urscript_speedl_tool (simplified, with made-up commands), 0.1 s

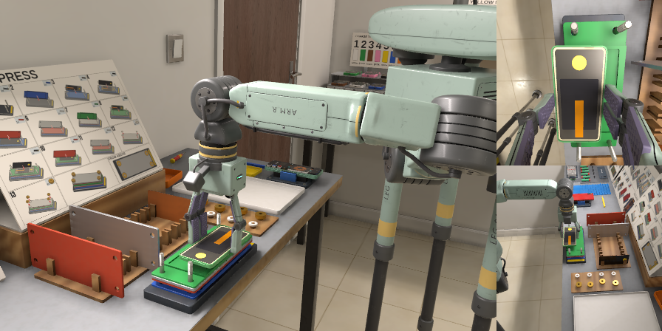R -43 376 749, 0 100 0, -88 0 47, 66. Base. Camera 1306, 1 31 95, 100 -3 0

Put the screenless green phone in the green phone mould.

speedl(in_tool([0.001, 0.003, -0.133, -0.03, 0.00, 1.26]), a=5)
rq_move(141)
set_base([0.000, 0.000, 0.00])
